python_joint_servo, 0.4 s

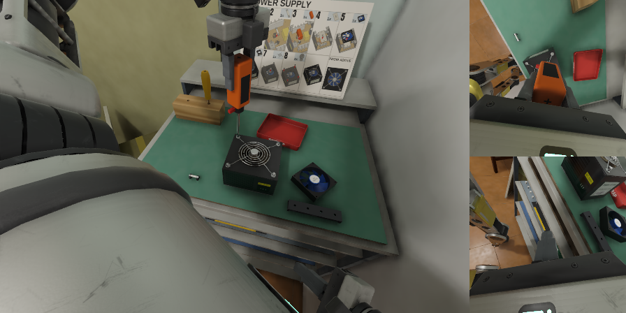R joints -27 9 -18 131 -137 73 -98, 241 -9 35, 19 76 -62, 84 21 51, 0. L joints 131 68 -117 112 -72 95 -53, 381 316 297, 0 0 -100, 100 -8 0, 42. Torso joints 480. Base. Head 44 51. Camera 95 53 507, 45 44 -78, 69 -72 0
right.servo_j([-0.471, 0.162, -0.309, 2.285, -2.394, 1.274, -1.718])
right.gripper.move(0.000)
left.servo_j([2.289, 1.181, -2.041, 1.949, -1.256, 1.664, -0.926])
left.gripper.move(0.042)
torso.move(0.480)
base.move(0.000, 0.000, 0.000)
head.move(0.765, 0.889)

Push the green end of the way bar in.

right.servo_j([-0.496, 0.168, -0.296, 2.285, -2.380, 1.286, -1.699])
left.servo_j([2.309, 1.310, -2.062, 1.741, -1.360, 1.764, -1.059])
left.gripper.move(0.032)
head.move(0.764, 0.888)
